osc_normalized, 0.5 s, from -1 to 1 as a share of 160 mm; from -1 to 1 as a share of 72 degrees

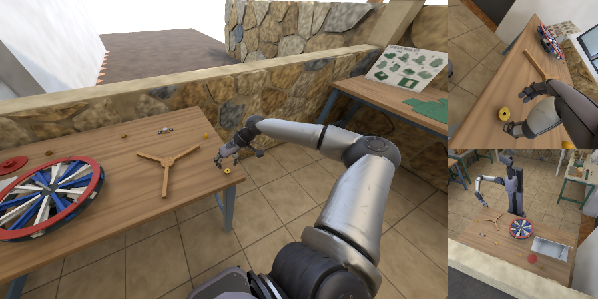R 464 -214 57, 0 0 -100, 28 96 0, 48, tips 13 9 105, 20 70 106, 5 70 106, -9 33 55. Base. Head -26 46. Camera 123 -37 539, 63 -30 -72, -43 -90 0

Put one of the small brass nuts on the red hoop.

[0.003, -0.002, -0.254, 0.000, 0.000, 0.000, 0.25, 0.000, 0.057, 0.000, 0.000, -0.057, 0.000, 0.000, -0.063, 0.001, 0.000, 0.000, 0.000, 0.000, 0.000, 0.000, 0.000, 0.000]
